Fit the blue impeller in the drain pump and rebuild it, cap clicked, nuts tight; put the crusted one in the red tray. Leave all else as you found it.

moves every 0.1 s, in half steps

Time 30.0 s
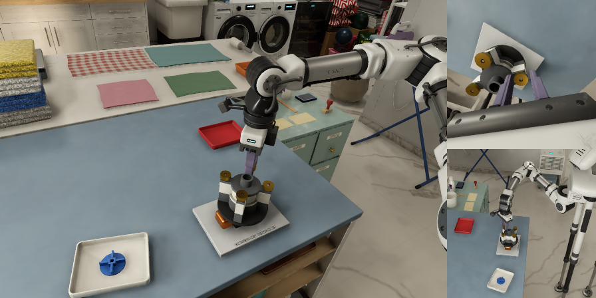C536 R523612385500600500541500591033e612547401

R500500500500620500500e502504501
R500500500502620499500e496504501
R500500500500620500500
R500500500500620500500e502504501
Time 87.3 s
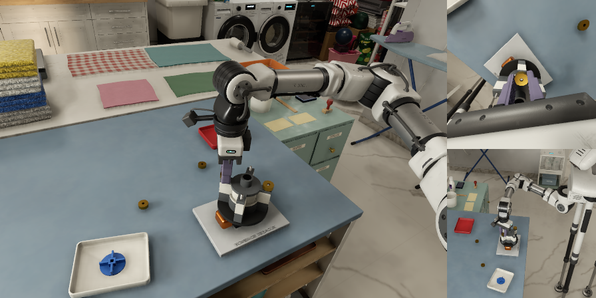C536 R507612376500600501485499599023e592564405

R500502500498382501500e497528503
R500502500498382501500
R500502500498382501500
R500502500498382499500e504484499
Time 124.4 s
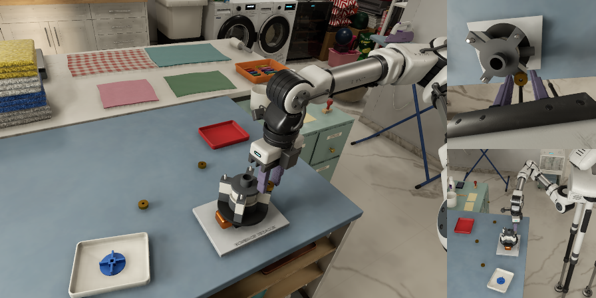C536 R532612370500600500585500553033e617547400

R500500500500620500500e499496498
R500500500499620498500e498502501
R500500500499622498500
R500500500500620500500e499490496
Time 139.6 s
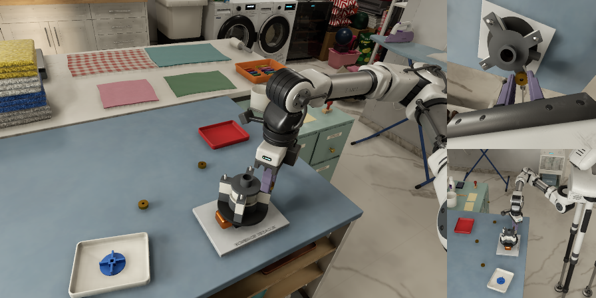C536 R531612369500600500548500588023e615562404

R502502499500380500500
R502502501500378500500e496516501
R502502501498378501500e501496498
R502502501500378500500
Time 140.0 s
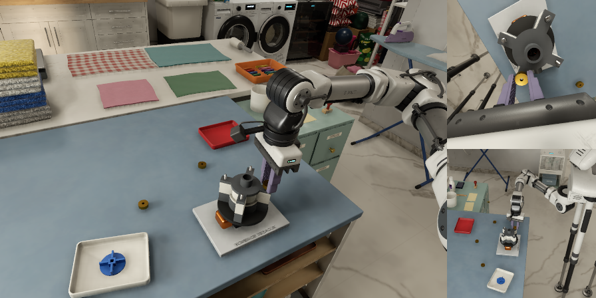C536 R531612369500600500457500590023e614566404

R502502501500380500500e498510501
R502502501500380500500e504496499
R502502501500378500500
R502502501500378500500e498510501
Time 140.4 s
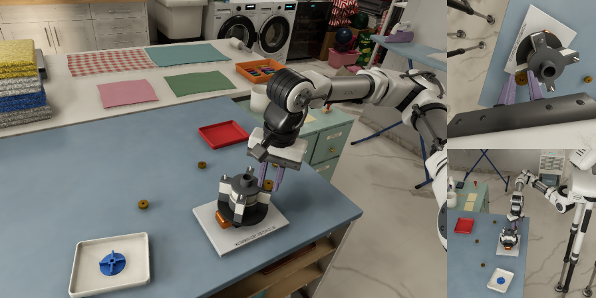C536 R531612369500600500404500528023e614566404

R501502502500378500500e502496499
R501502502500378500500
R501502502500380500500e501510502
R501502502500380500500e502496499
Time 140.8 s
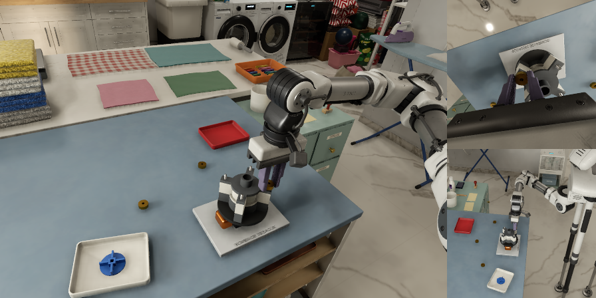C536 R532612369500600500415500447023e614568405

R501502502500378500500
R501502502500378500500e496512501
R501502502498378501500e504496499
R501502502498386501510
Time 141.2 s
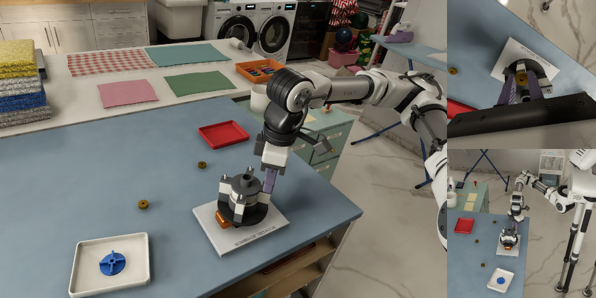C536 R532612369500600500484500401023e614567405

R501502502500426500500e502496499
R500502500500470500500
hold
hold
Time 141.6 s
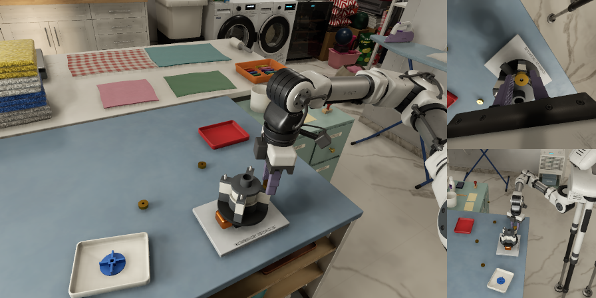C536 R532612369500600500506500400033e614567405

hold
R500500500500508500500
R500500500500548500500
R501500502500592500500
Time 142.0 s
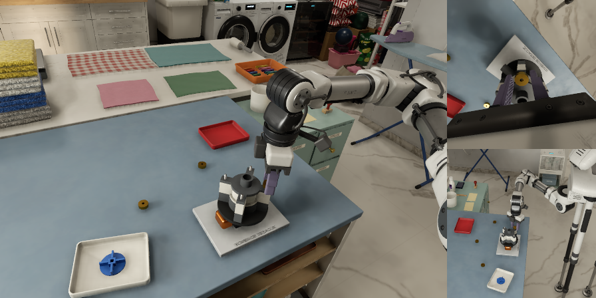C536 R532612369500600500485500401033e614566404

R501498502500618500500
R500498500500624500500
R500500500500624500500
R500500500500624500500
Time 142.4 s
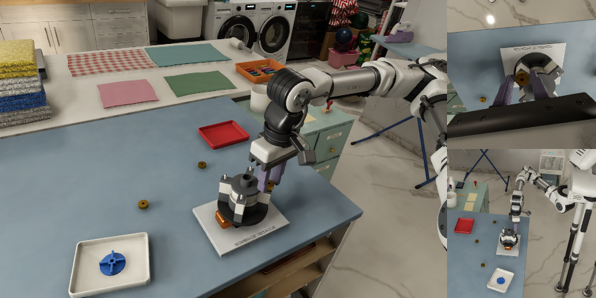C536 R532612370500600500415500447033e616559403

R500500500500624500500
R500500500500624500500
R500500500500624500500e504450484
R500498500500624500500e502458485
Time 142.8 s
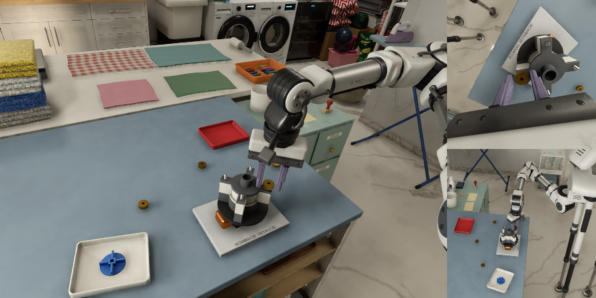C536 R532612369500600500402500521033e617550400

R500498500500624500500e503486495
R501500502500624500500
R499502502500624500500e501504502
R500500500500624500500e502498499
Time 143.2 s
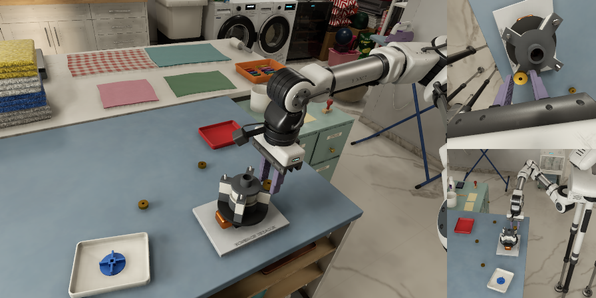C536 R532612370500600500463500593033e617546399

R499500498500624500500e497514505
R500500500500624500500
R500500500500624500500e501506502
R500500500500616500467e500500500
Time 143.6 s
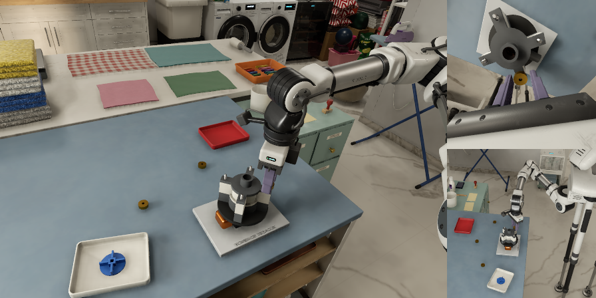C536 R532612369500600500547500588033e617547399

R499500498500576500500
hold
R500500500
hold
hold
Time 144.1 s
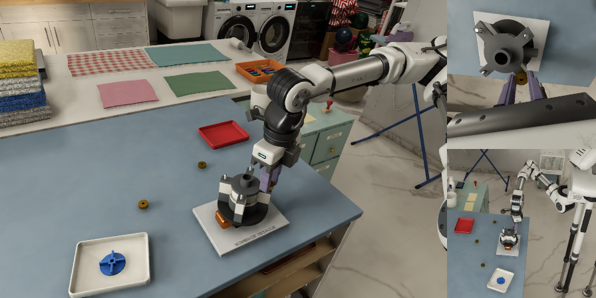C536 R531612369500600500566500575023e617546399

hold
hold
R501500502500456500500
R501500502500410500500
R501498502500386500500
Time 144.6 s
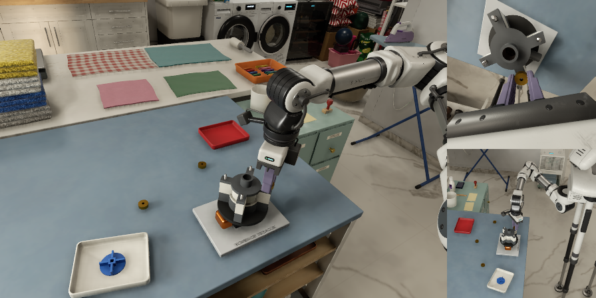C536 R531612369500600500532500595023e617549400

R501498502500386500500e496548514
R501498502500384500500
R501498502500384500500
R501498502500384500500
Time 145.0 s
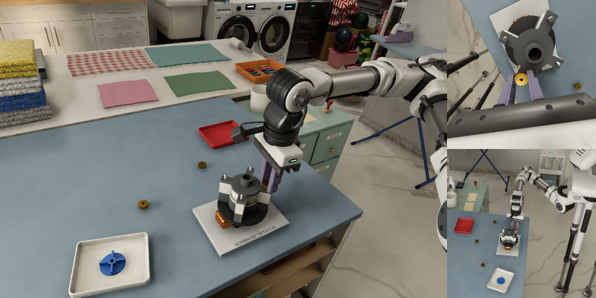C536 R531612369500600500454500589023e616558403

R501498502500384500500
R501496502500386500500
R501496502498386501500
R500496500498384501500
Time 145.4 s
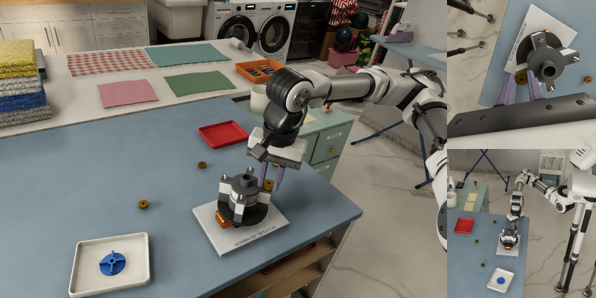C536 R531612369500600500404500528023e614565404

R501496502500384500500e502500501
R501496502501386502500
R501494502500386500500e502500501
R501494502500384500500e499488498
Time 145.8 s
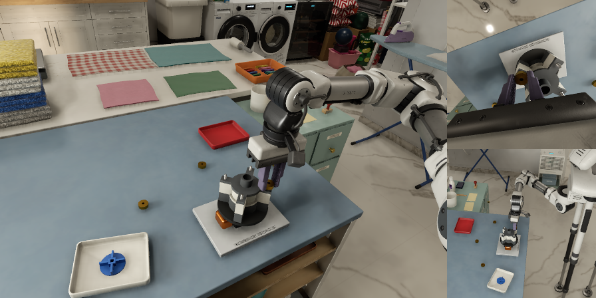C536 R531612369500600500414500449023e614567405

R500494500500384500500
R500494500500386500500e501504502
R501494502498394501500e506488498
R502496499498430501500
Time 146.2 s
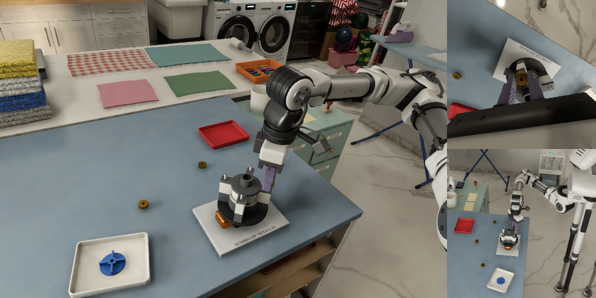C536 R531611370500600500466500406023e614566404

R502498499500470500500
R500500500
hold
R500498500
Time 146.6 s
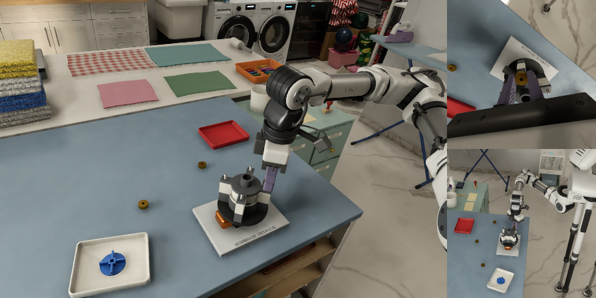C536 R531611370500600500478500402023e614565404

R500484500
R502470506500504500500
R503466534500520500500
R506470567500538500500
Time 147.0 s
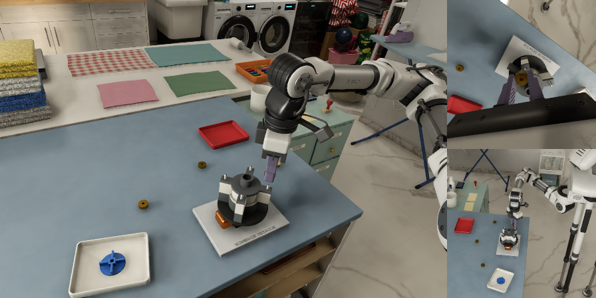C536 R532605374500600500470500405023e615562404

R509482593500548500500
R511494605500550500500
R512502611502550499500
R513502613502550499500
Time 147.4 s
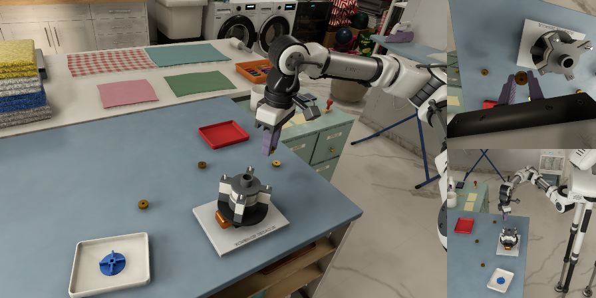C536 R534604395500600499439499421023e622562402

R511504613502550499500
R510508611502550499500
R510516609502550499500
R511526607502550499500
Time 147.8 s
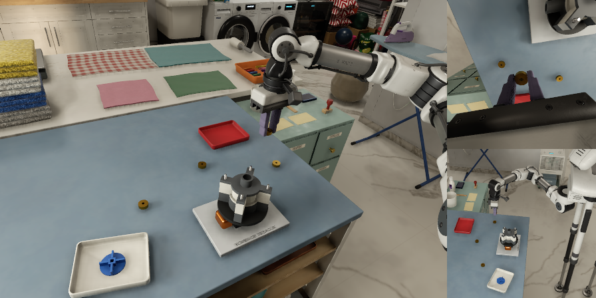C536 R536606418500600499415500447023e624562402

R510542603502550499500
R510556595502550499500
R508572583502550499500
R504584567502550499500
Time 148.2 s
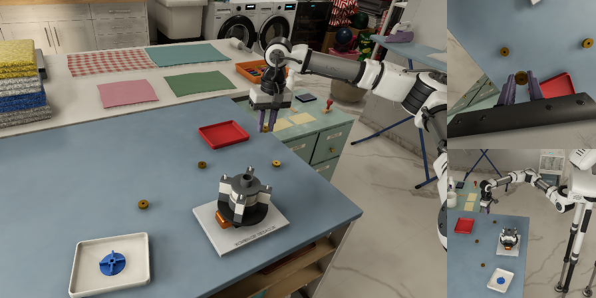C536 R538618436500600499402500481023e622566403

R503598549502550499500
R501604533502550501500
R501594518502546501500
R498576509502540499500
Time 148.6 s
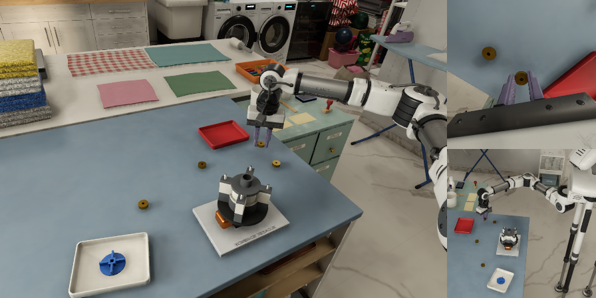C536 R538637443500600500401500514023e620575404

R499554502500526500500
R499536498500510500513
R499518498
hold
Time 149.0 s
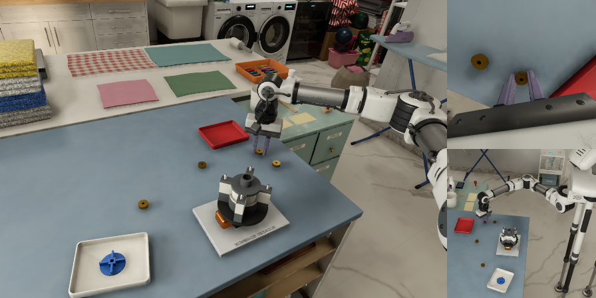C536 R538643443500600500403500522023e620579404

hold
hold
hold
hold
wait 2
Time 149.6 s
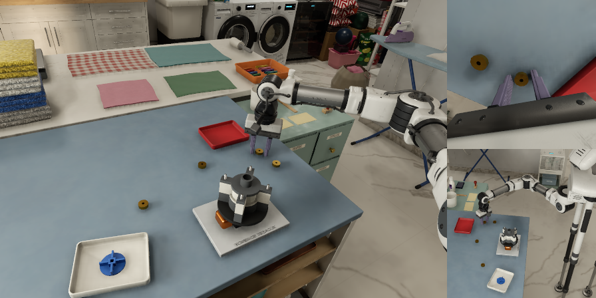C536 R538644443500600500402500522036e620579404

R500476500
R499448498500504500510
R498416492500514500500
R495400483500522500500
